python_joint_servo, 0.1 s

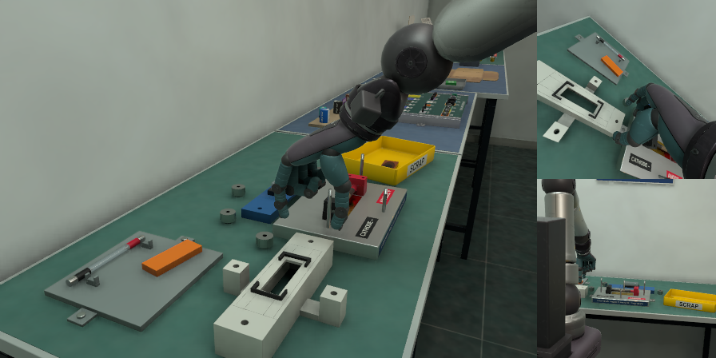R joints -31 18 -17 107 7 20 0, 548 147 83, 0 0 -100, 98 18 0, 40, tips 15 9 124, 15 85 126, 7 44 74, -10 40 66, -21 39 60. Torso joints 555. Camera 269 613 346, 56 -75 -36, -80 -60 0
arm.servo_j([-0.535, 0.310, -0.300, 1.859, 0.116, 0.345, -0.001])
arm.gripper.move(0.040)
arm.move_thumb(0.015, 0.009, 0.124)
arm.move_index(0.015, 0.085, 0.126)
arm.move_middle(0.007, 0.044, 0.074)
arm.move_ring(-0.010, 0.040, 0.066)
arm.move_little(-0.021, 0.039, 0.060)
torso.move(0.555)

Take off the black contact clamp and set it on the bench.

arm.servo_j([-0.251, 0.303, -0.154, 1.866, 0.269, 0.345, -0.289])
arm.gripper.move(0.041)
arm.move_index(0.015, 0.084, 0.126)
